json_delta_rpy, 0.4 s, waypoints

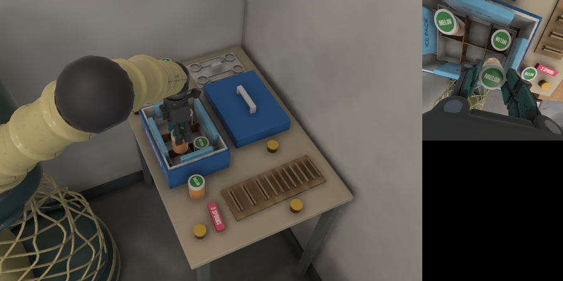R 593 -216 179, 1 -1 -100, -12 -99 1, 51. Base. Camera 278 -939 1161, 31 52 -79, 86 -51 0

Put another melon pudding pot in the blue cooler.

{"arm": {"position": {"x": -0.6, "y": 0.8, "z": -21.7}, "rotation": {"roll": 0.0, "pitch": -0.2, "yaw": 0.1}, "grip": 0.37}, "base": {"forward": -0.1, "left": 0.0, "turn_left": 0.0}}
